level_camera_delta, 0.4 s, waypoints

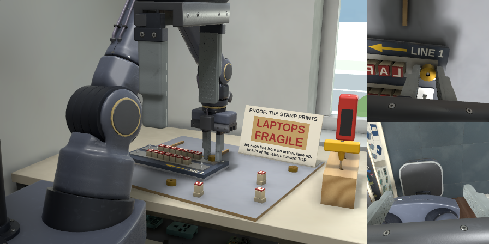R 2 89 448, 0 100 0, -43 0 -90, 110. L 80 380 1184, 0 100 -1, 84 0 -55, 23. Base. Camera 427, 0 24 97, 100 -1 0

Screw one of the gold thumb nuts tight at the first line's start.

R500500500500500500500 L500500500500612499490 B500500500
